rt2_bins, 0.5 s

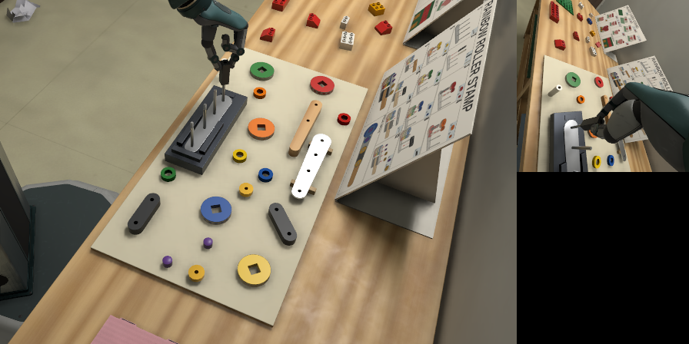R 470 -50 134, 2 -20 -98, 99 13 -1, 5, tips 16 31 124, 16 57 125, 7 45 62. Base. Camera 289 -805 763, 22 59 -78, 97 -24 10

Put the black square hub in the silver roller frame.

0 128 128 105 146 129 101 255 128 128 128 128 128 128 128 128 128 128 128 128
